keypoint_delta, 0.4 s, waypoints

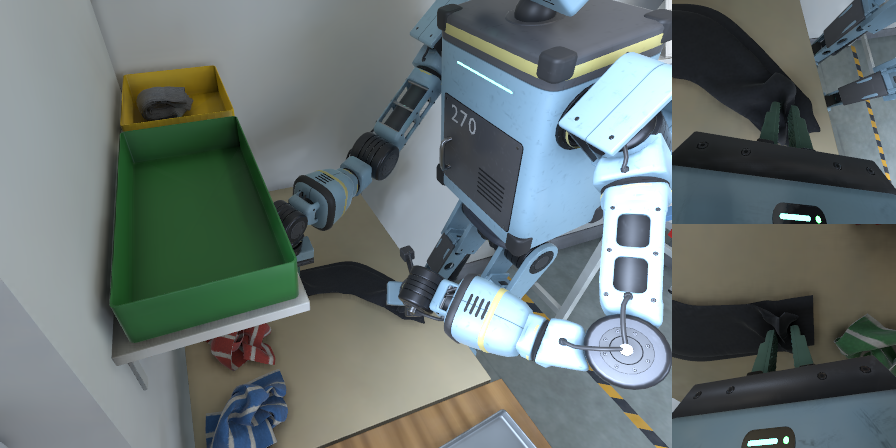R -103 748 665, -3 99 11, -94 1 -35, 20. L 178 744 608, 5 82 57, 100 -2 -7, 13. Base. Camera 1553, 1 65 76, 100 -1 0

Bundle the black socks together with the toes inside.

R491500496516499506484499494 L510500499524500499476501502 B500500500
